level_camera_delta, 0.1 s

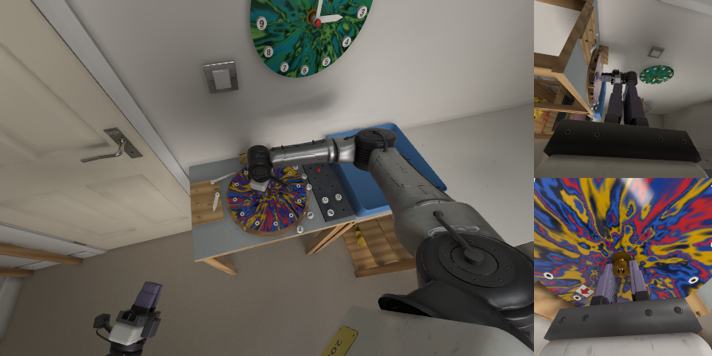R -11 650 336, 7 100 -3, -33 0 -94, 21. L -296 575 8, 21 -2 98, 0 -100 -2, 8. Base. Head -43 59. Camera 693, 0 86 51, 100 0 0

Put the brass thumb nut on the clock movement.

R500500500500500500515 L500500500500500500501 B500500500 E500500
